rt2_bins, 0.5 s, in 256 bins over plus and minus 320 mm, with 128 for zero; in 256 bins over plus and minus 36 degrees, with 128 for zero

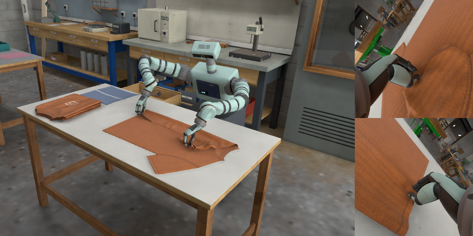R 660 -182 815, 0 0 -100, 100 -1 0, 0, tips 13 39 101, 16 49 105, 4 48 104. L 794 283 816, 0 0 -100, -94 35 0, 0, tips 15 -38 101, 18 -49 105, 3 -47 103. Base. Camera 1951 1064 1575, -73 -55 -40, -61 79 3

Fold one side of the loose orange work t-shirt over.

0 127 128 128 128 128 128 255 128 130 126 128 126 127 128 127 127 127 128 128 128 128 128 255 128 126 127 128 129 128 128 129 128 128 128 128
